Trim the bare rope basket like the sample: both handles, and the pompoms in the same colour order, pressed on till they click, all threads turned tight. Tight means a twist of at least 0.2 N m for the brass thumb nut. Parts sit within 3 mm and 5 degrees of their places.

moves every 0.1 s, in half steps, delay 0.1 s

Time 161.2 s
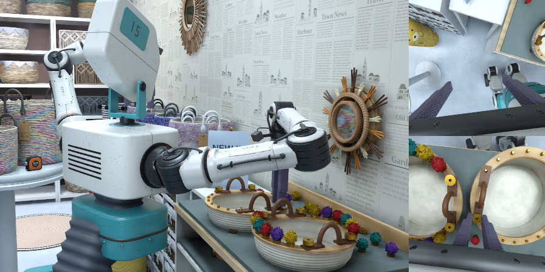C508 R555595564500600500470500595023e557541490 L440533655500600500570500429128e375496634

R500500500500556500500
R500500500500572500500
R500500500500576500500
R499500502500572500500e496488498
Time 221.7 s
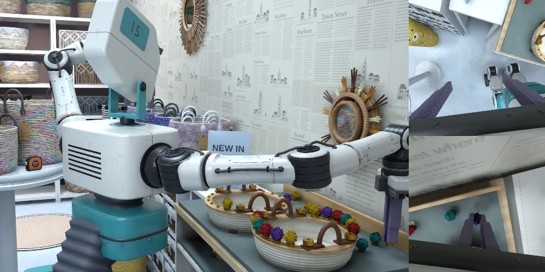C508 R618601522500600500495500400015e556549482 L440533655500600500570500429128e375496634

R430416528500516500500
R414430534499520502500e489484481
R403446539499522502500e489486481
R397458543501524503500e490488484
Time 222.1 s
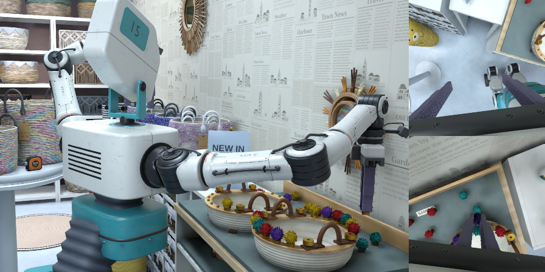C508 R600584530502600500480500402015e553546477 L440533655500600500570500429128e375496634

R394468544500526504500e494494490
R391476545500526504500e498494499
R390484547501526503500e497488501
R389488546501528503500
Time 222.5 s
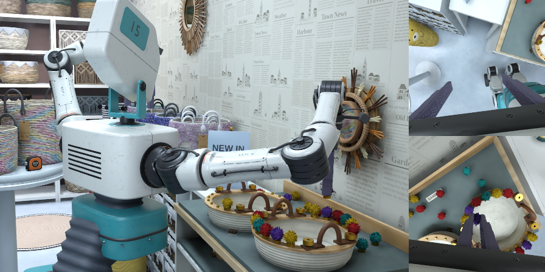C508 R576578539502600500461500408015e552544476 L440533656500600500570500429128e375496634

R389492546501528503500
R388498547502528505500
R388502547502528505500
R388504547501526503500
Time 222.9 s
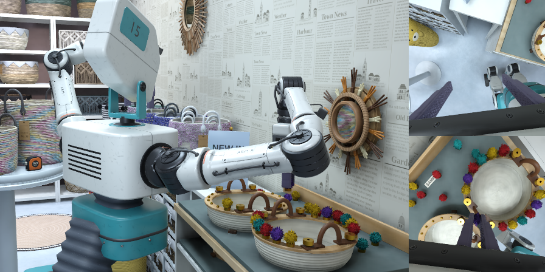C508 R552577549501600500443500418015e553540480 L440533655500600500570500429128e375496634

R388508547501524503500e506462543
R388512547501522503500e503456548
R389516548501522503500e502454559
R390520547500520504500e501456567
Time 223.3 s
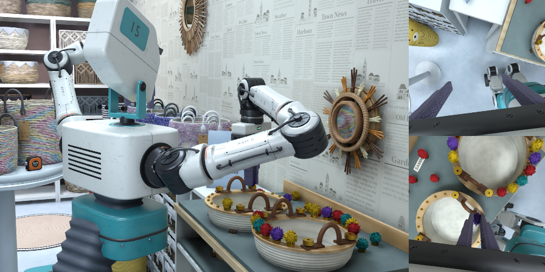C508 R528580559502600499429501429015e554530492 L440533655500600500570500429128e375496634

R402526541502516505500e497462565
R422532533503510504500
R453540519501506503500
R483542507
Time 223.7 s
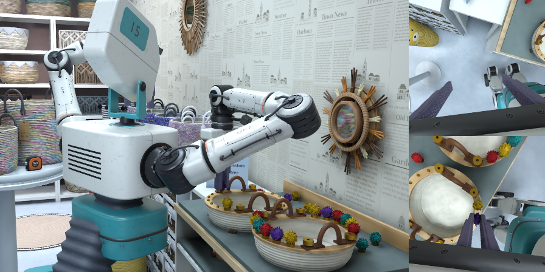C508 R511587565501600499423501436015e553524504 L440533656500600500570500429128e375496634

R496526503
hold
hold
hold
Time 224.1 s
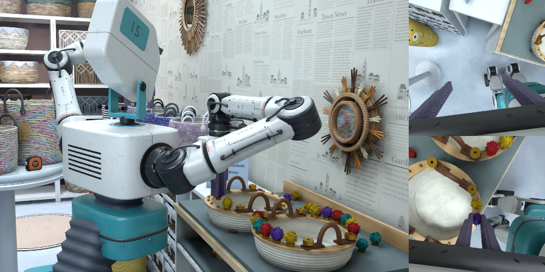C508 R511590566500600500423500436020e554526505 L440533655500600500570500429128e375496634

R499514502
R499526502
R499524502
R500518500
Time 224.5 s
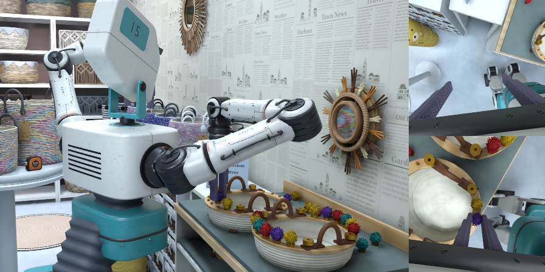C508 R511594566500600500423500436023e555527506 L440533655500600500570500429128e375496634

R500518500
R500520500
R500518500
R500520500
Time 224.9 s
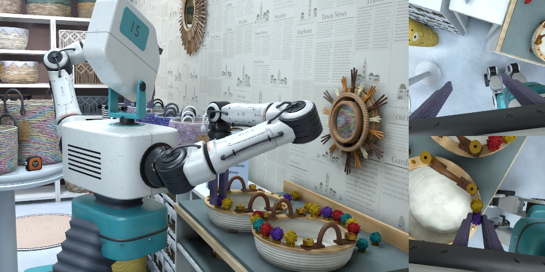C508 R511596566500600500423500436025e555528506 L440533655500600500570500429128e375496634

R500522500
R500520500
R500516500
R500510500
R500504500
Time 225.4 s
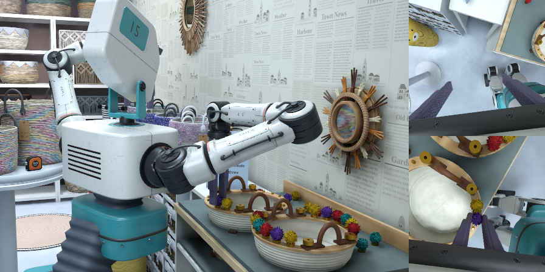C508 R511596566500600500423500436025e555528506 L440533655500600500570500429128e375496634

R500500500
hold
hold
R500500500500500500515
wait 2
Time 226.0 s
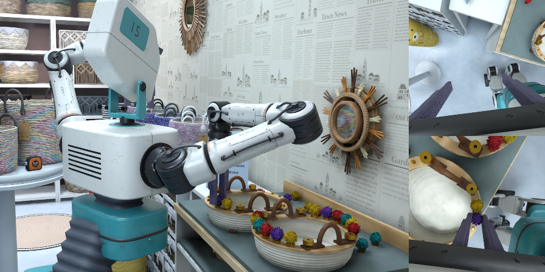C508 R511596566500600499423500436026e555528506 L440533655500600500570500429128e375496634

hold
hold
hold
R504482502
R508452502e491480487
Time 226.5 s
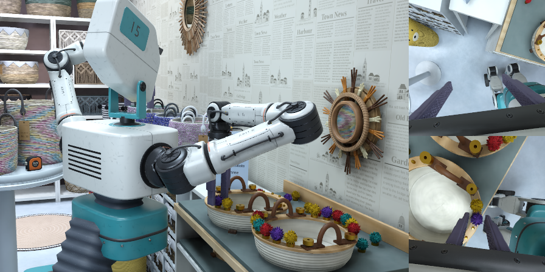C508 R511594566500600500423500436040e555528506 L440533655500600500570500429128e375496634

R530432503e491482478
R565428508500504500500e495496473
R595448511500508500500e501510471
R612480512500510500500e507522477
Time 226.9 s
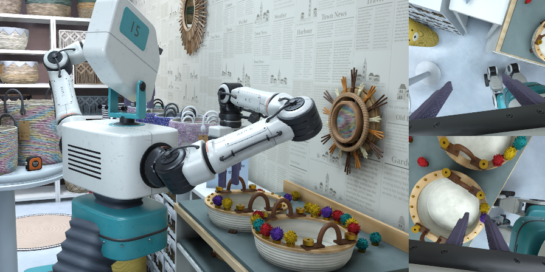C508 R524580568500600500421500438040e554527500 L440533655500600500570500429128e375496634

R618508513500510500500e510528485
R620526514499512497500
R620538514499512497500
R618544513501512498500
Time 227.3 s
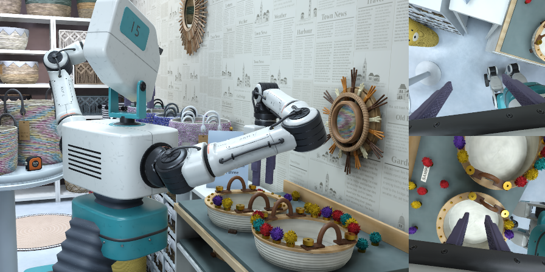C508 R550584571499600500416499445040e556533498 L440533655500600500570500429128e375496634

R614550513501510498500
R612556512499510497500
R598552513500508496500
R575542510500504496500e505510518
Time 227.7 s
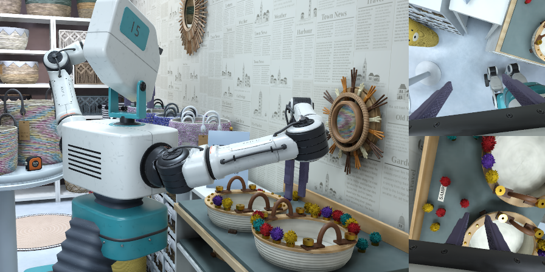C508 R574595574499600500412499452040e559539501 L440533656500600500570500429128e375496634

R547528505
R521512503501502498500
hold
R499500502501500498500
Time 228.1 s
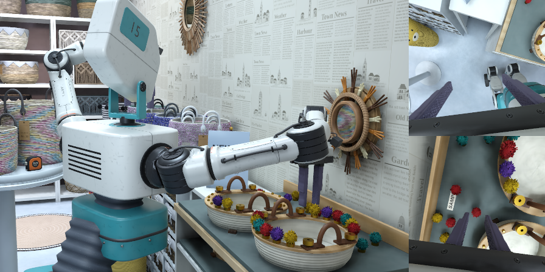C508 R580598574499600500412499453040e559540503 L440533655500600500570500429128e375496634

hold
hold
R502520501
R502538501
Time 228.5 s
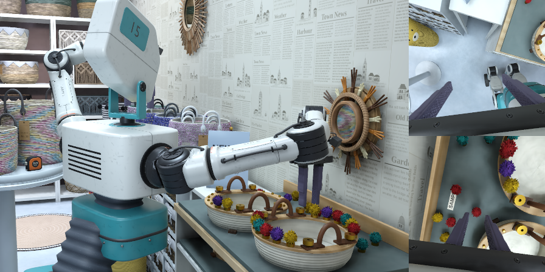C508 R580600575500600500412500453040e559540503 L440533655500600500570500429128e375496634

R501546498
R500544500
R500538500
R500528500
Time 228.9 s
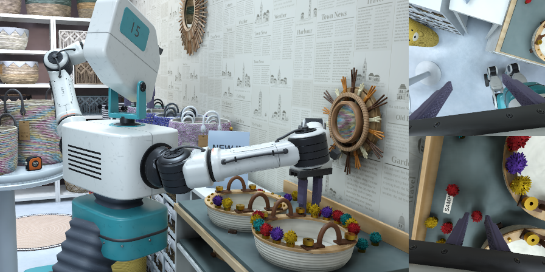C508 R580609575500600500412500453040e560544502 L440533655500600500570500429128e375496634

R500520500
R500512500
R500506500
hold
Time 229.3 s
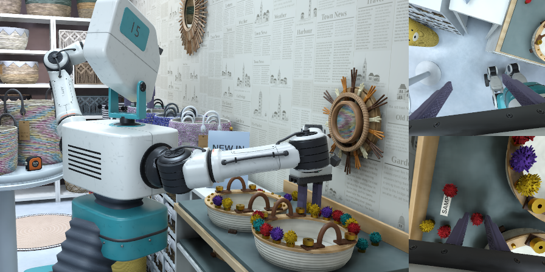C508 R580613575500600500412500453040e560545502 L440533655500600500570500429128e375496634

hold
R500500500500500500460
hold
hold
hold
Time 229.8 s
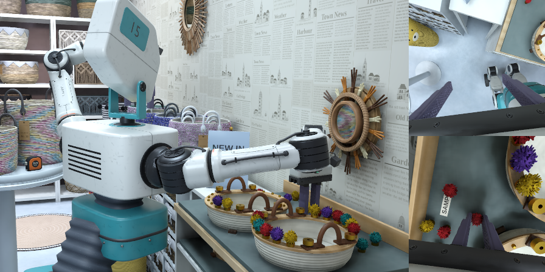C508 R580613575500600500412500453023e560545502 L440533655500600500570500429128e375496634

R500494500
R496466500
R484434501
R460412500500502500500e491462496
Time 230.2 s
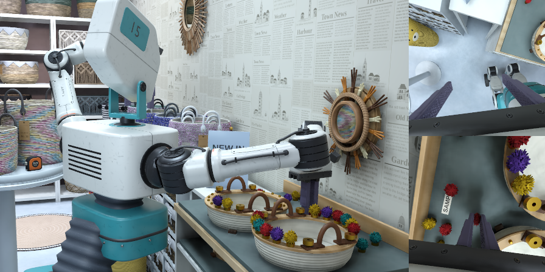C508 R579605575500600500412500453015e560543502 L440533655500600500570500429128e375496634

R434404499e487454494
R411414499500504500500
R394434499
R383452498499504502500
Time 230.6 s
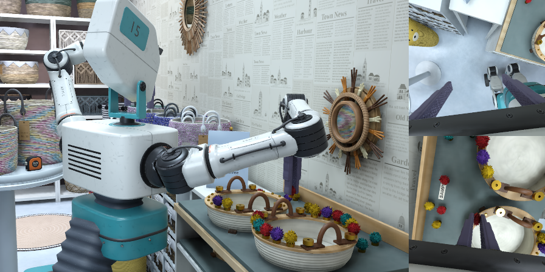C508 R560587574501600501411501455015e557534500 L440533655500600500570500429128e375496634

R376466499499504502500
R373478500498504504500
R371488499498506504500e489466523
R370498501e485460531
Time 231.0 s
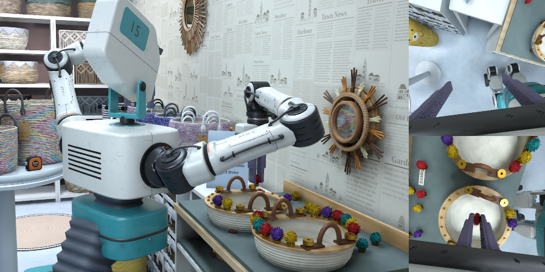C508 R533581574501600500409501459015e555527504 L440533655500600500570500429128e375496634

R373506500501504503500
R386518500501504503500
R409530500
R448538501
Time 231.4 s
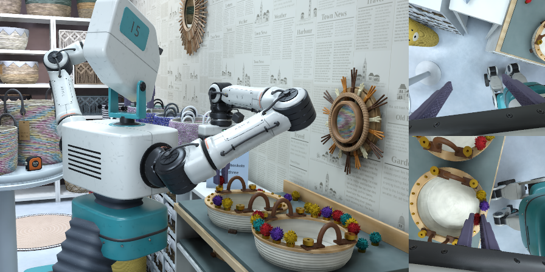C508 R508584573501600500408501461015e551520513 L440533655500600500570500429128e375496634

R482540500
R497526501
hold
hold
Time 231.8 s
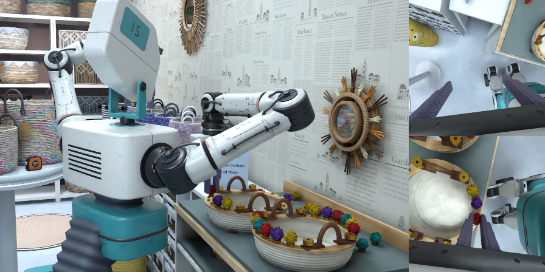C508 R506590573500600500408500461018e552522514 L440533655500600500570500429128e375496634

hold
R502514501
R501526503
R501526503e500502504
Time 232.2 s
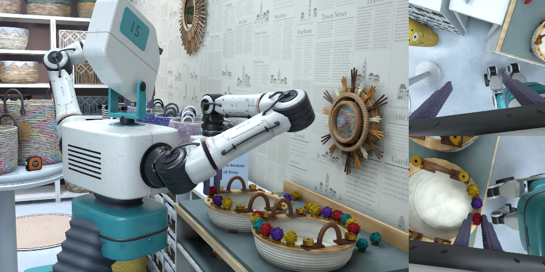C508 R506593574500600500408500461023e553523515 L440533655500600500570500429128e375496634

R500520500e501502503
R500518500e503506504
R500518500
R500518500
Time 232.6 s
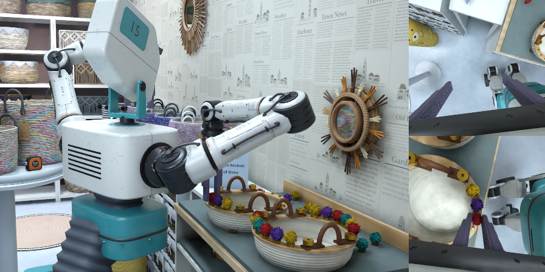C508 R506596574500600500408500461024e553523515 L440533655500600500570500429128e375496634

R499522502
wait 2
R499516502
R499510502
R499506502
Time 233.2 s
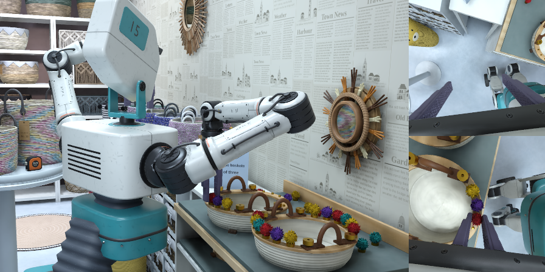C508 R506596574500600500408501461025e553524515 L440533655500600500570500429128e375496634

R499502502
R499500502
hold
hold
R499500502500500500515
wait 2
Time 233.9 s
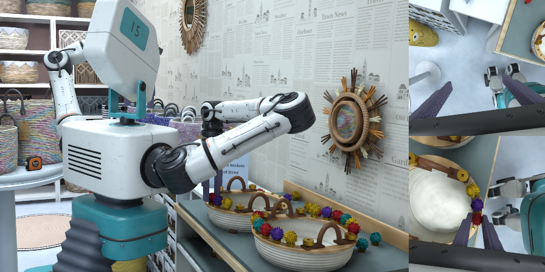C508 R506596574500600500408500461026e553523515 L440533655500600500570500429128e375496634

hold
R506484496
R514456494
R534436485500494500500
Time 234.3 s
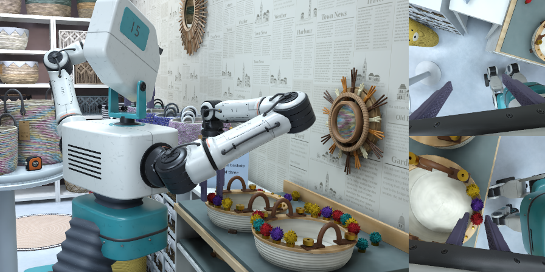C508 R507593573500600500408500461040e553523513 L440533656500600500570500429128e375496634

R561428472500486500500
R582434460500476500500e502518428
R591444455498468499500e501522429
R596456454498462499500
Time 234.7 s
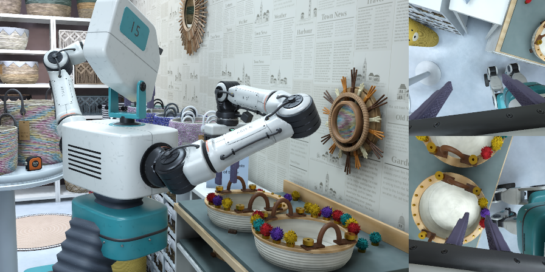C508 R522578567500600501414500448040e554526498 L440533655500600500570500429128e375496634

R602466452498458499500
R607474450498456499500
R607480450499456497500e495524455
R607488450499456497500e488512456
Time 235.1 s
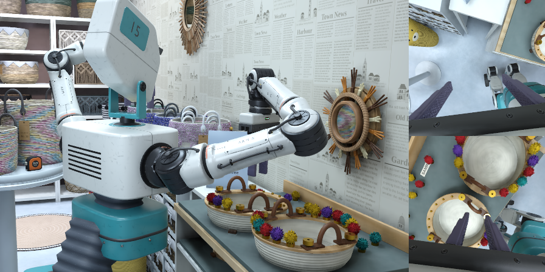C508 R544571556499600501435500424040e554534486 L440533655500600500570500429128e375496634

R607494450499456497500e487508463
R610500449499456497500e490508471
R609506451499460497500e493508479
R609516451497464496500e496510485
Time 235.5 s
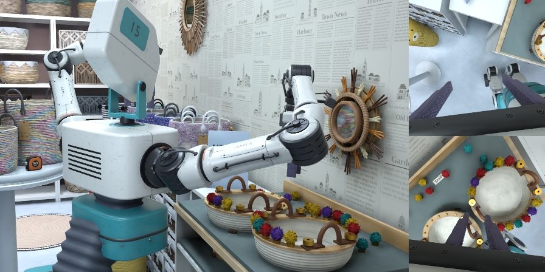C508 R568570545499600501463500407040e551536479 L440533655500600500570500429128e375496634

R607526450497468496500e500514491
R603540453499478497500e503518495
R600552455499490497500e505522498
R588568461499496497500e503520495
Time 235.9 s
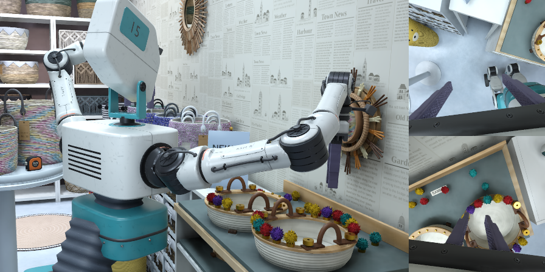C508 R590576534499600501483500402040e552540478 L440533655500600500570500429128e375496634

R571588468
R551590478
R528576489
R511548496
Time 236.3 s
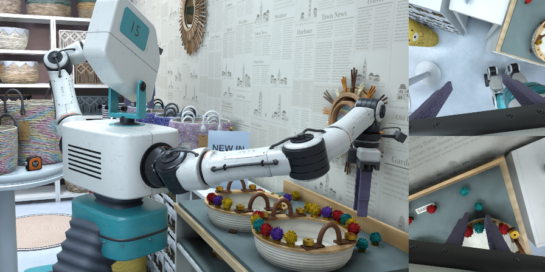C508 R604594528499600500484500401040e553545477 L440533655500600500570500429128e375496634

R503520499
hold
hold
hold
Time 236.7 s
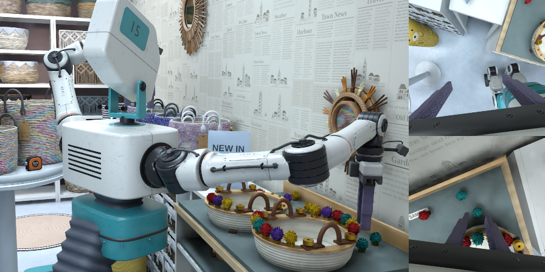C508 R604598528500600500484500401040e553546476 L440533655500600500570500429128e375496634

R502518501
R503538499
R501546498
R500544500
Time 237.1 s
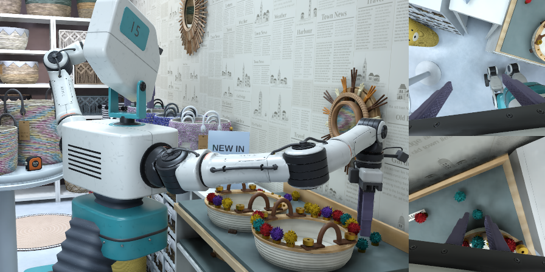C508 R605605528500600500484500401040e552548475 L440533655500600500570500429128e375496634

R500536500
R501528498
R500520500
R500512500
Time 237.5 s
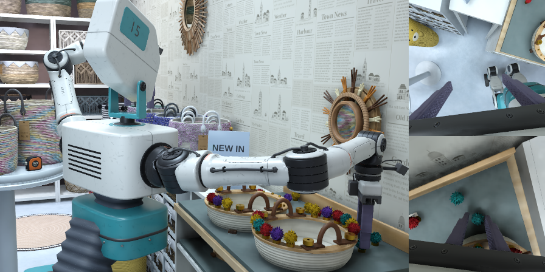C508 R605612528500600500484500401040e552550474 L440533655500600500570500429128e375496634

R500506500
hold
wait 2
R500500500500500500460
hold
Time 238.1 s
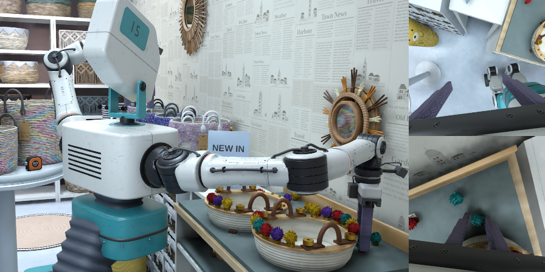C508 R605612528500600500484500401040e552550474 L440533655500600500570500429128e375496634

hold
hold
hold
hold
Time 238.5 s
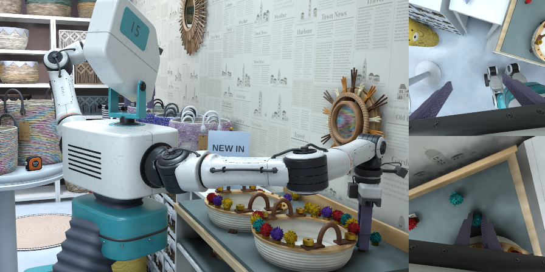C508 R605612528500600500484500401017e552550474 L440533655500600500570500429128e375496634

R500482500
R500450500
R500416500
R500390500e501462516
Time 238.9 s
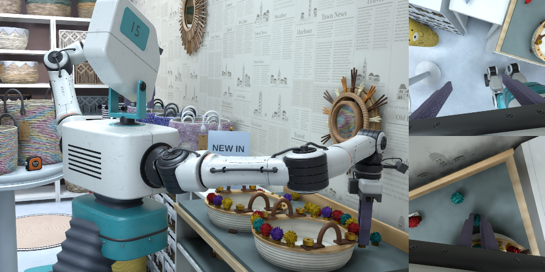C508 R605605528500600500484500401015e552548475 L440533655500600500570500429128e375496634

R487384509498506499500
R460396523498516499500
R433424536500526500500
R409452549499532502500
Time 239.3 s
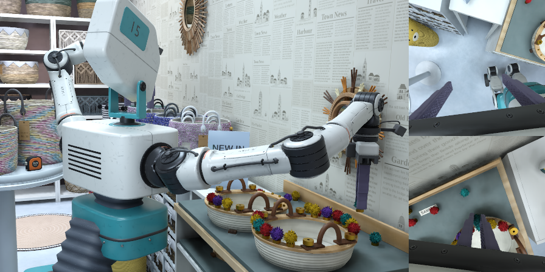C508 R599581531501600500475500403015e552541478 L440533656500600500570500429128e375496634

R394474557501536503500
R390486562501540503500e496484503
R388492561501542503500
R388496561501546503500
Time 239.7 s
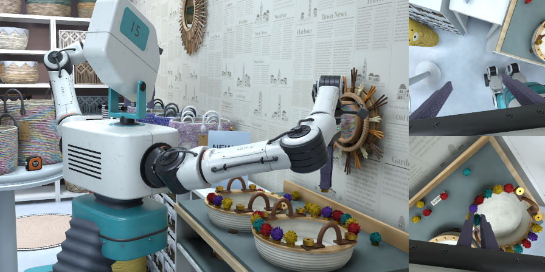C508 R576575543501600499449500414015e552537479 L440533655500600500570500429128e375496634

R387500563503548504500
R387502563503548504500e501464534
R387504563501546503500e498454541
R387508563501546503500
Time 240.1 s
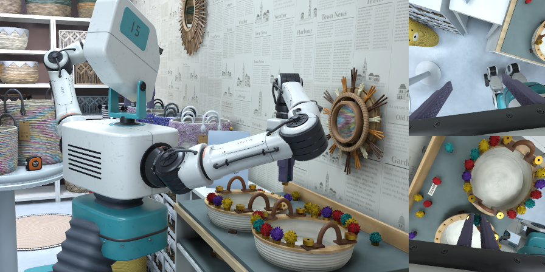C508 R551575556501600499422501438015e552529487 L440533655500600500570500429128e375496634

R387512563503546504500
R387512563503544504500e490448566
R387516563501540503500e483444576
R387520563501536503500e476446582
